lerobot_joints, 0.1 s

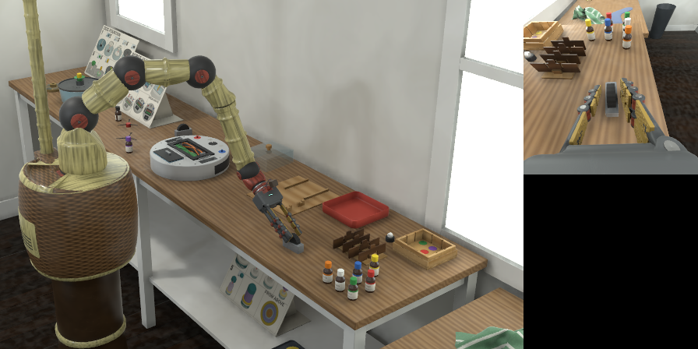R joints 20 53 29 80 -106 48 -20, 609 -424 62, 13 -81 -58, -99 -15 -1, 40. Torso joints 411. Base. Camera -812 -2365 1400, 50 75 -42, 83 -55 0
{"j1.pos": 20.3, "j2.pos": 52.9, "j3.pos": 29.4, "j4.pos": 79.7, "j5.pos": -106.1, "j6.pos": 47.9, "j7.pos": -20.0, "grip.pos": 30, "t1.pos": 411.0, "forward.pos": 0.0, "left.pos": 0.0, "turn_left.pos": 0.0}

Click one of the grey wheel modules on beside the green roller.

{"j1.pos": 20.4, "j2.pos": 53.4, "j3.pos": 28.9, "j4.pos": 80.0, "j5.pos": -106.4, "j6.pos": 47.9, "j7.pos": -19.6, "grip.pos": 30, "t1.pos": 411.1, "forward.pos": 0.0, "left.pos": -0.1, "turn_left.pos": 0.0}
